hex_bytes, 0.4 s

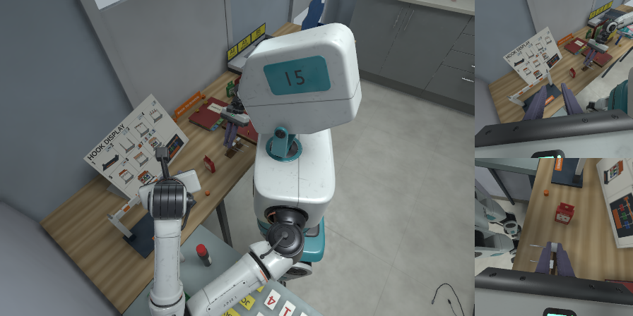R -90 927 792, -29 87 -41, -81 1 59, 14. L -213 595 390, -26 71 66, 93 0 36, 38. Base. Camera 1012, -4 79 61, 100 5 0

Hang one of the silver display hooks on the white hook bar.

B608C968D800800800FF5800800800800800800B38800800800
